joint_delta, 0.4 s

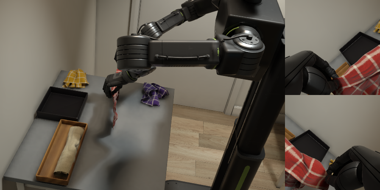R joints 32 50 -62 120 15 -69 68, 468 -165 234, 6 4 -100, 100 1 6, 0, tips 14 38 103, 18 48 106, 4 45 104, -10 41 102, -23 43 92. L joints 91 17 -131 112 28 -68 125, 467 31 234, 7 -3 -100, -100 0 -7, 0, tips 13 -39 102, 17 -49 105, 3 -46 104, -11 -43 102, -23 -46 92. Torso joints 922. Base. Camera 286 1093 1111, 5 -78 -63, -98 -14 11

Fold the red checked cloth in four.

R319392733500461461323500t501514493i499487495m500497499r500500500l500500500 Lt502488494i500510496m500503499r500500500l500500500
